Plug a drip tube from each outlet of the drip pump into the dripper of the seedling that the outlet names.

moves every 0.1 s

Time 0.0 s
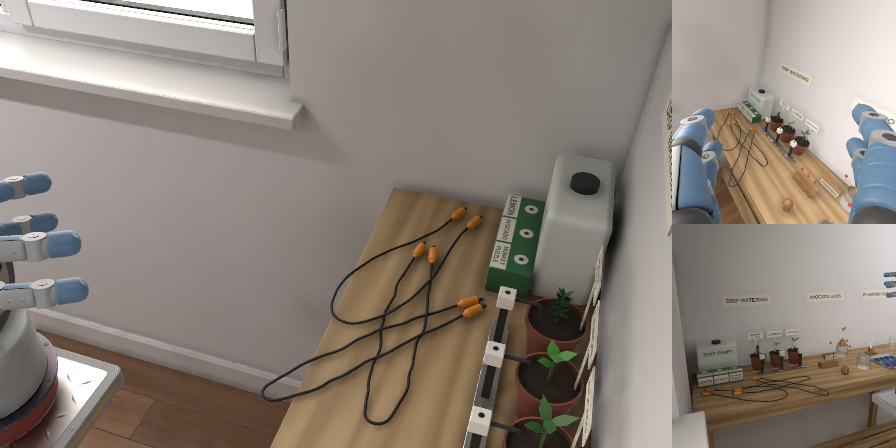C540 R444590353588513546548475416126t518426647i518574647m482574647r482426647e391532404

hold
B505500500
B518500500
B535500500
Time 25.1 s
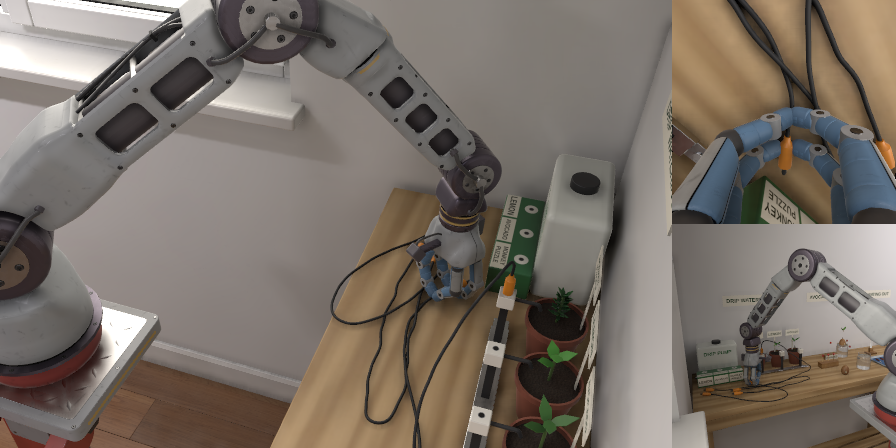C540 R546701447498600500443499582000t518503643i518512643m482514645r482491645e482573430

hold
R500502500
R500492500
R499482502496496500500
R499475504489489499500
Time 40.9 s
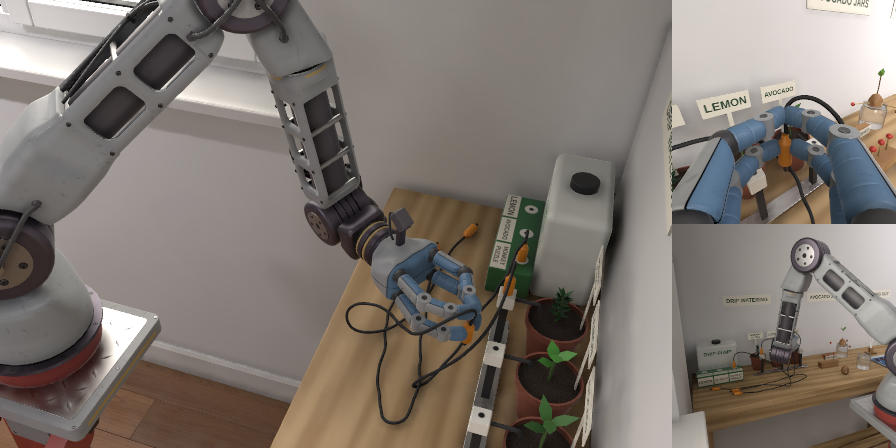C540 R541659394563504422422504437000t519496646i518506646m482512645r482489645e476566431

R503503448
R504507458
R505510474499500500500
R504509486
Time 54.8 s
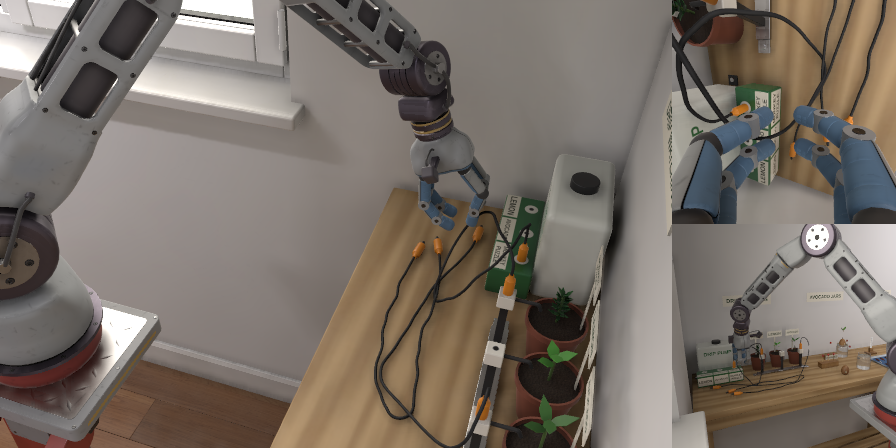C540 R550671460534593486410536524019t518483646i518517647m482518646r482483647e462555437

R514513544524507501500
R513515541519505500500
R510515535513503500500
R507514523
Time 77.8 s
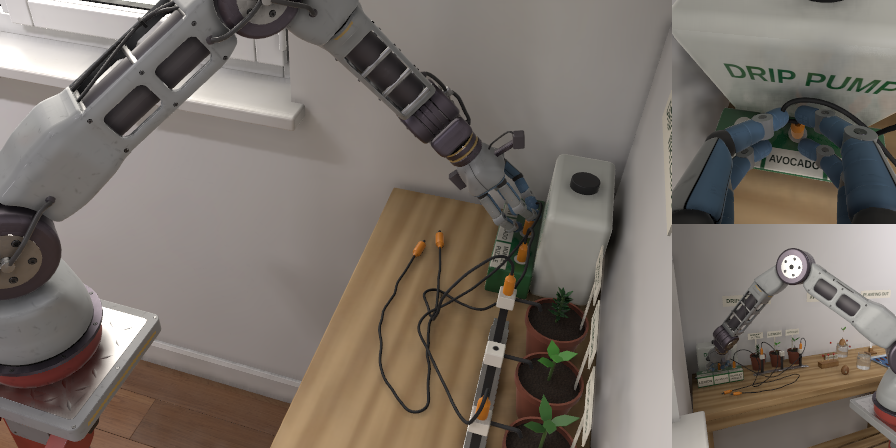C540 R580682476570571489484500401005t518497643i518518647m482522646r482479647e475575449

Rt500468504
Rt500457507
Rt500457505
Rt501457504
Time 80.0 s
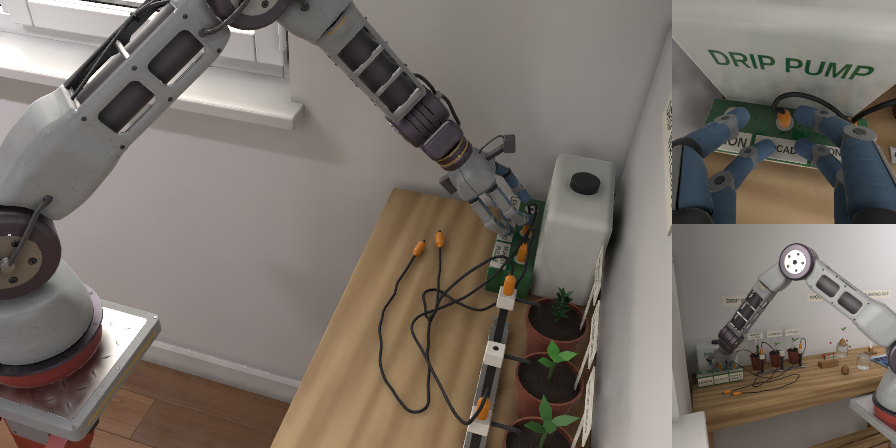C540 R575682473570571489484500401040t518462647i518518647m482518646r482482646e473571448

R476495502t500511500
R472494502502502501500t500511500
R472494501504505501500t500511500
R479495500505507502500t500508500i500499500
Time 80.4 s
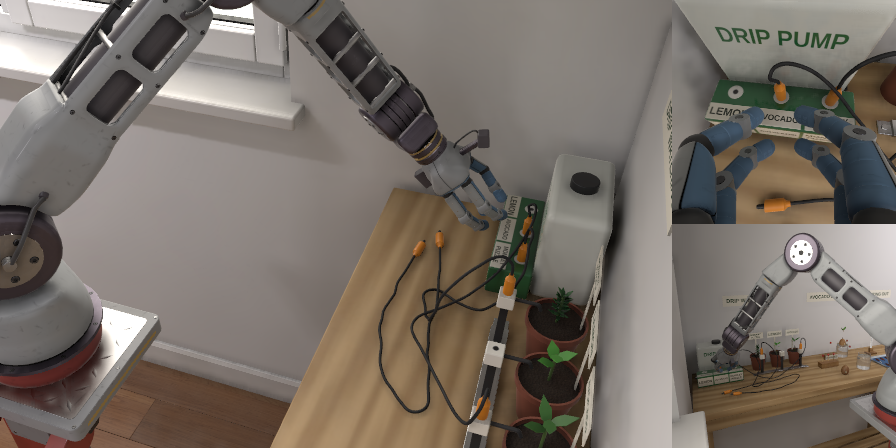C540 R564679473569571489481503402026t518475647i518518647m482518646r482482646e467564448

R488497500505508502500t500510496i500484494m500484494r500516494
R495499500504506501500t500501500i500500499m500499500r500500501
Rt500501500i500501500m500501500r500499500
Rt500510497i500491496m500490496r500510496
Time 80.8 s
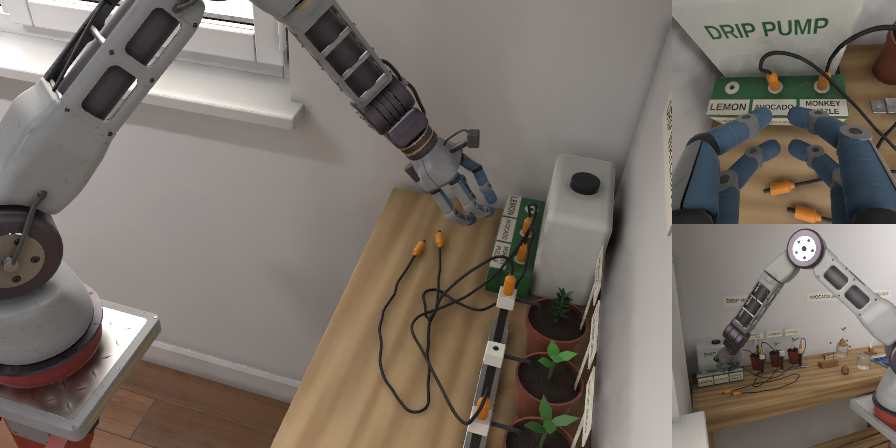C540 R561679473567573487473508404017t518481646i518513645m482513645r482486646e465563448

Rt500502501i500504502m500504502r500496501
R499500500m500505502
R496500501502503501500
R492500501505507502500
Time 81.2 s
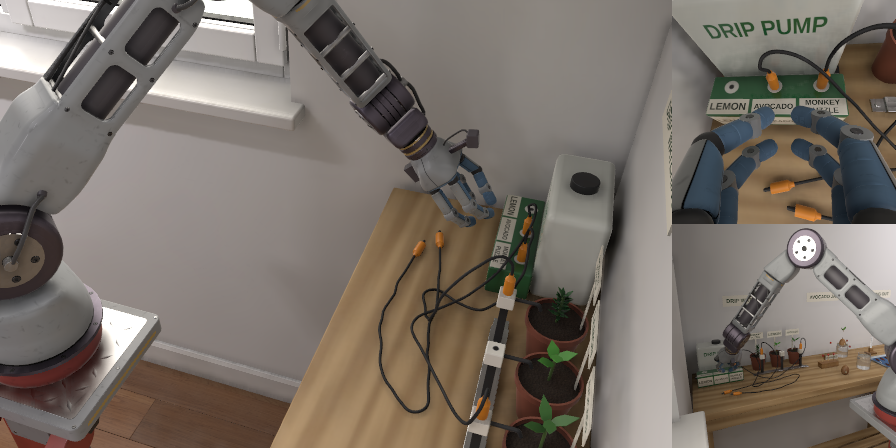C540 R560679473566574487472508404016t518484647i518516646m482516646r482484646e465563448

R488500501510513503500t500499500
R484500500514519504500
R483500500516523505500m500501500
R484500500518524505500
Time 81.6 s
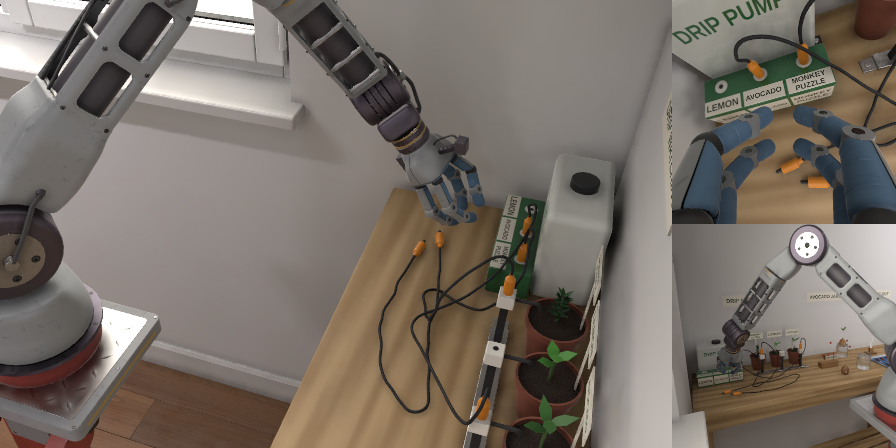C540 R554679473559580485448523418018t518483647i518517647m482517646r482483647e462560448

R485500500518525505500
R485500500518525506500
R486500500518525506500
R487499499519525505500
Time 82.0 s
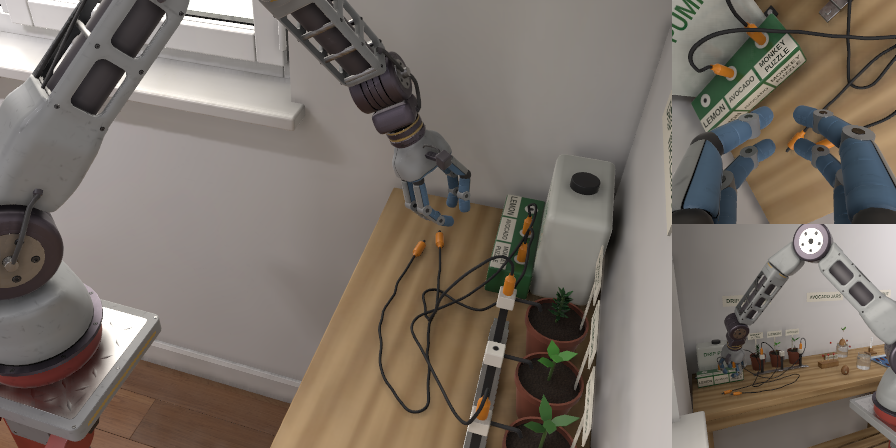C540 R547679473547588488421535450019t518483647i518517647m482518646r482483647e461558445

R487500500519525505500
R486500500518525506500
R486500500518525506500
R486500499518525505500
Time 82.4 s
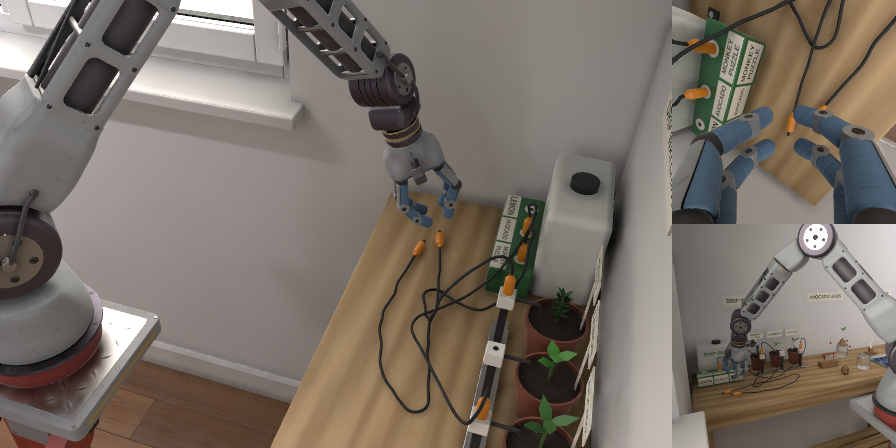C540 R541679474537593497407536492019t518483647i518517647m482518646r482483647e459555442

R484501499518525505500
R483501499518524505500
R484500499516521505500
R485500499514518504500
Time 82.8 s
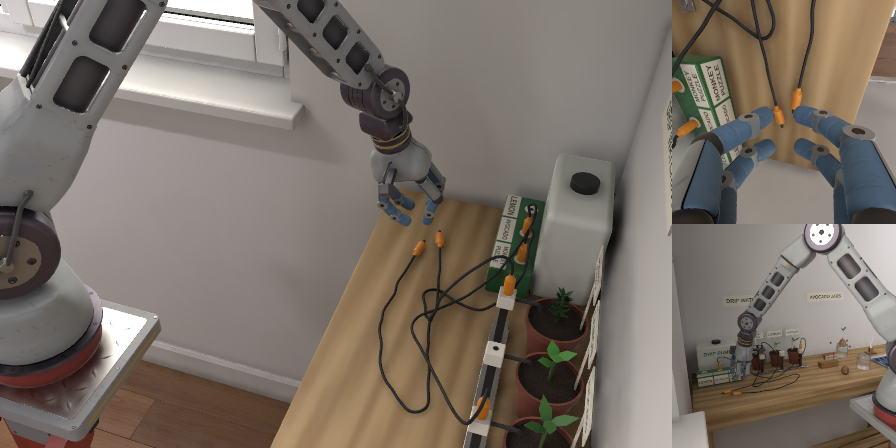C540 R534680473531595509409527533019t518483647i518517647m482518646r482483647e457552438

R488500500510512503500
R491500500506508502500
hold
hold
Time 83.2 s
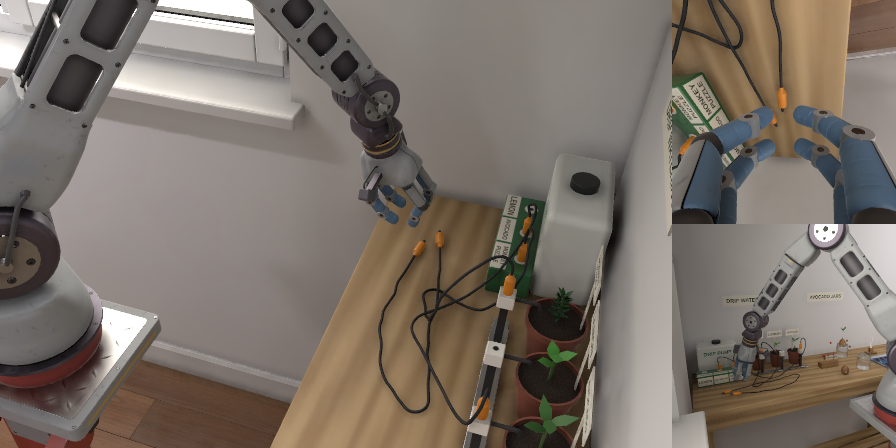C540 R530680474530594514414520548019t518483647i518517647m482518646r482483647e455550436

R500500500
hold
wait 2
R502506498499500503500
R504512497497500507500
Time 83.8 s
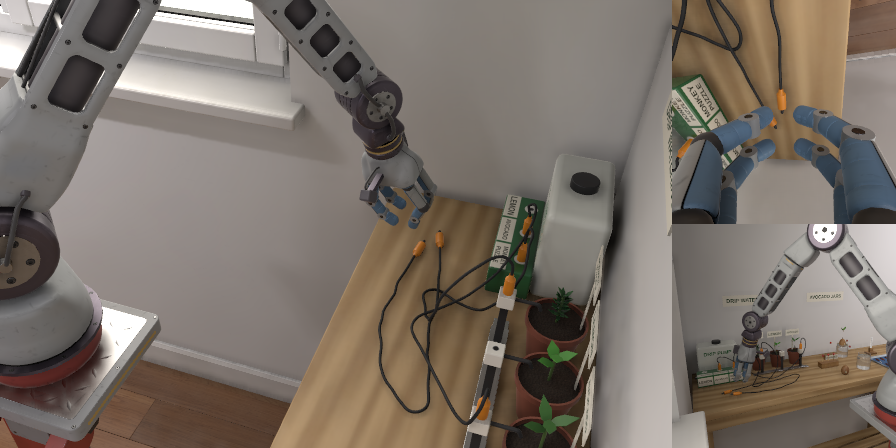C540 R530680473528595514414519547019t518483647i518517647m482518646r482483647e456551436

R507520495493500513500
R509525493491501518500
R510530493490501518500
R508530495492500515500
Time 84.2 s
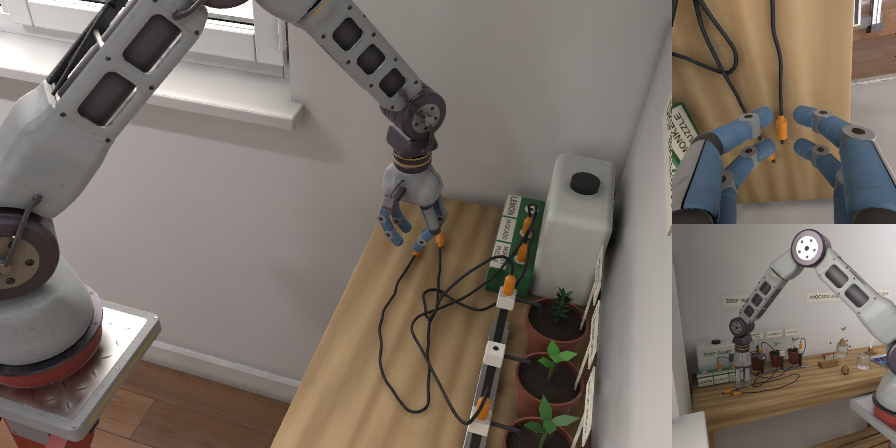C540 R533692470504600500411503546019t518483647i518517647m482518646r482483647e468562440

R504527497495500509500
R502522498
R500514500
R500508500
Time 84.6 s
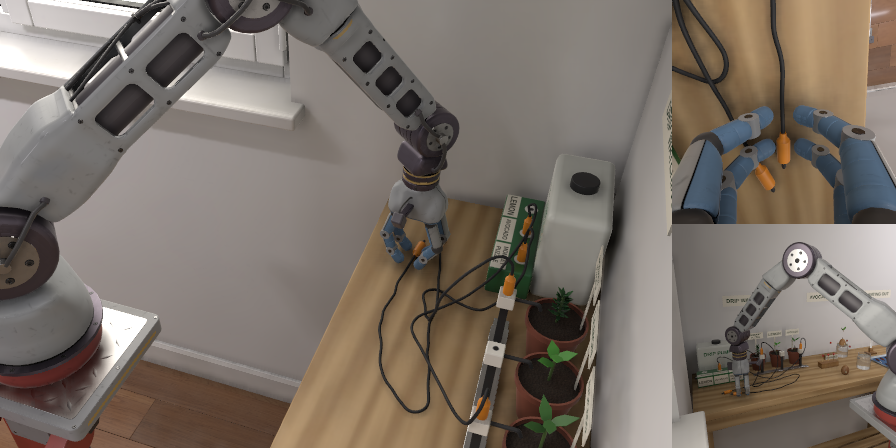C540 R534700470498600497411500546019t518483647i518517647m482518646r482483647e475570443

R500503500
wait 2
R500500500
hold
R500502500t500504500i500496500m500497500r500504500
R501504500t500505500i500495500m500495500r500505500
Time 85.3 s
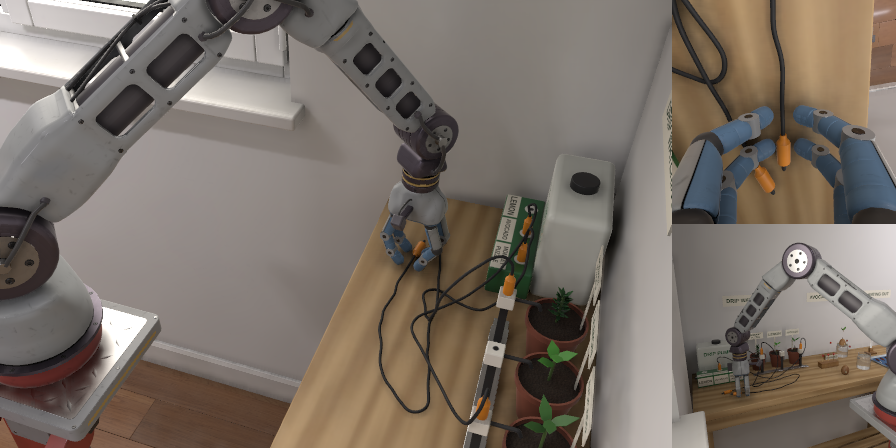C540 R534701469499600498411500546017t518483647i518516647m482517646r482483647e475570443

R501505500t500505500i500494500r500505500
R500507500t500505500i500494500m500495500r500505500
R499508500t500505500i500494500m500501500r500501500
Rt500505500i500494500r500499500
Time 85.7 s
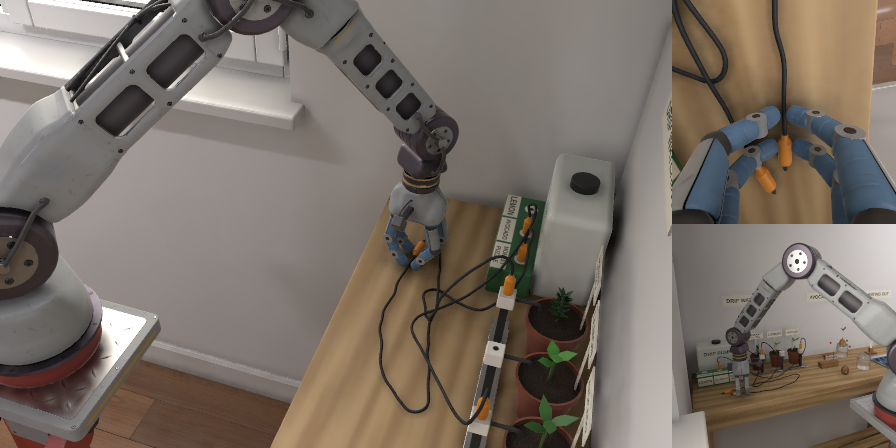C540 R534701470499600498411500547004t518490647i518510647m482515646r482486647e475571443

Rt500505500i500494500m500501500r500499500
Rt500506500
Ri500494499
Rt500507499i500493499
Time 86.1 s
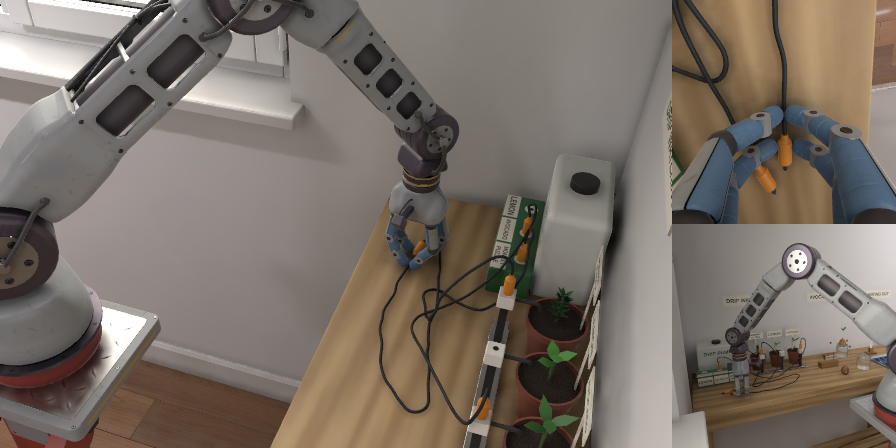C540 R534701470499600497411500547001t518493648i518509648m482515646r482485646e475571443

Rt500507499i500492499
Rt500504498i500496498
Rt500521488i500472484m500476489r500525488
Rt500536474i500453462m500456470r500544469
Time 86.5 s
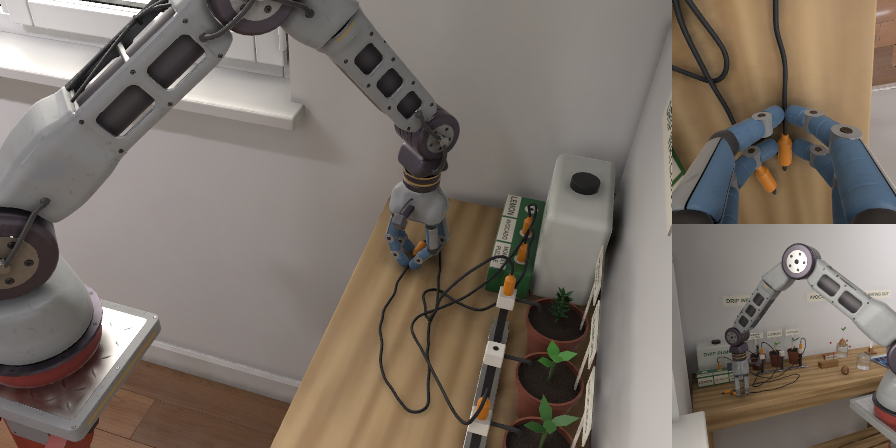C540 R534701470499600497411500546000t518494648i518509647m482514646r482488646e475571443

Rt500544462i500444442m500447452r500552451
Ri500445443r500551452
Rt500541464i500448446m500448453r500550454
Rr500549455
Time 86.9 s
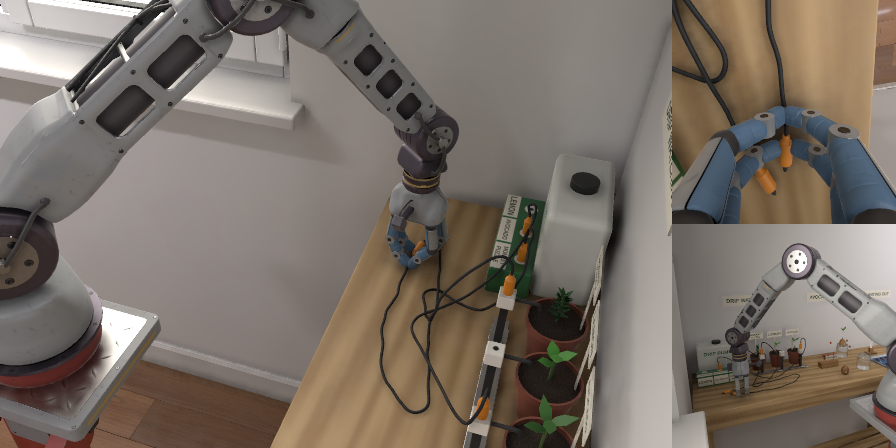C540 R534701470499600498411500547000t519496646i518506646m482513645r482490644e475571443

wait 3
R499495499
R499483497499499500500
R499467490494495499500
R499460483487491498500
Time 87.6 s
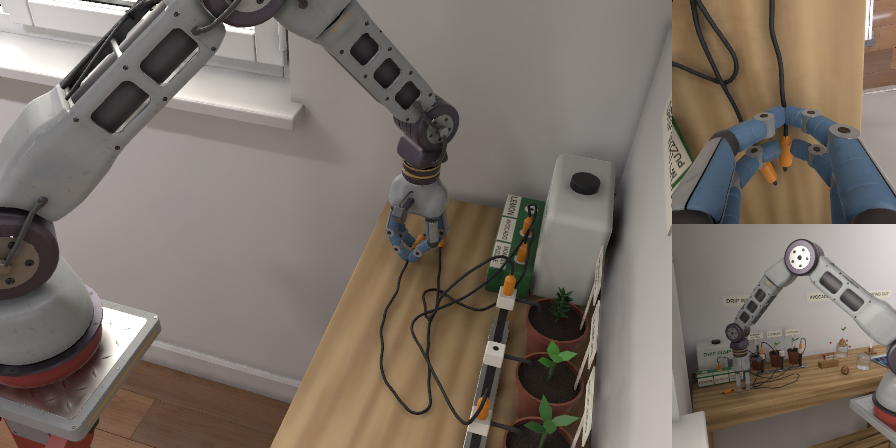C540 R534694468500600494410502544000t519496646i518506646m482513645r482490644e472567442

R499461478480487496500
R500466475476485495500
R501471473474483495500
R502476473473482495500
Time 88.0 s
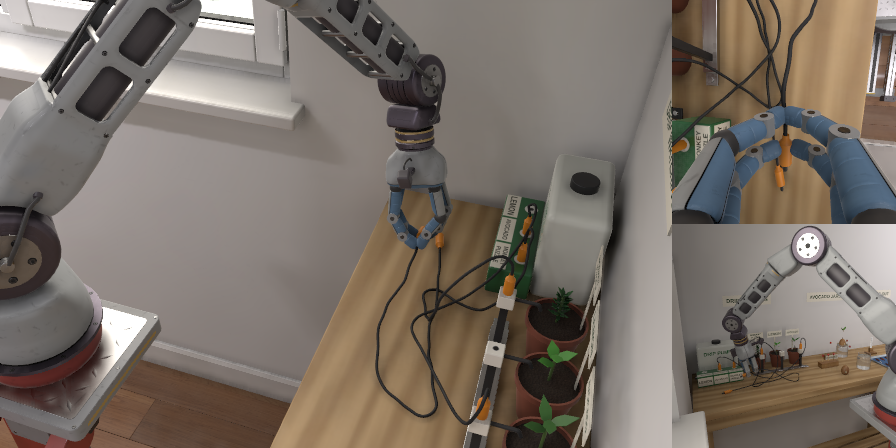C540 R534679456511593465404519521000t519496646i518506646m482513645r482490644e464560443

R503480473472482495500
R503482473472482495500
R503484472472482495500
R503485472472482494500
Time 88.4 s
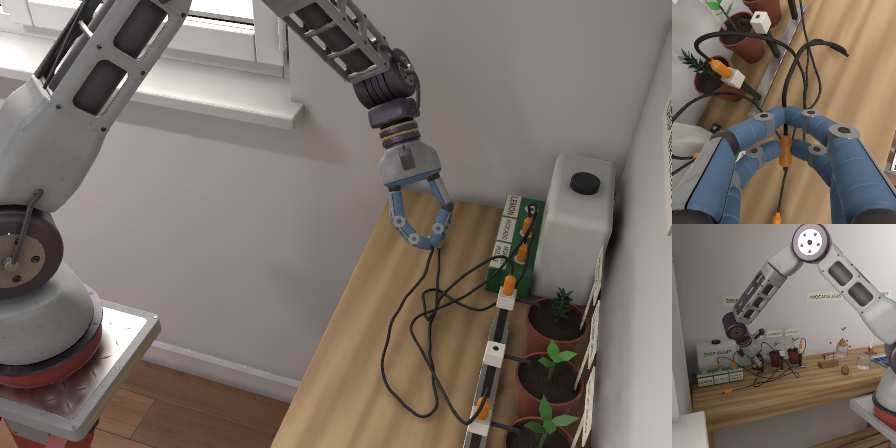C540 R537670444530572437405528486000t519496646i518506646m482513645r482490644e461559447

R504487470472482494500
R505487470472482494500
R506489468472483494500
R507489466473483494500
